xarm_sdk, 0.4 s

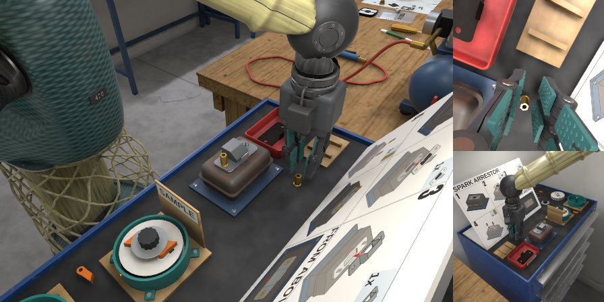R 798 -100 40, 1 1 -100, 99 -11 1, 20. Camera 894 -516 438, -38 64 -67, 88 47 -5
arm.set_servo_cartesian([797.9, -99.9, 39.8, 179.6, -0.5, 83.7])
arm.set_gripper_position(155)

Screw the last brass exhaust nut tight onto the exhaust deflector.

arm.set_servo_cartesian([798.5, -100.0, 30.8, 179.6, -0.6, 83.7])
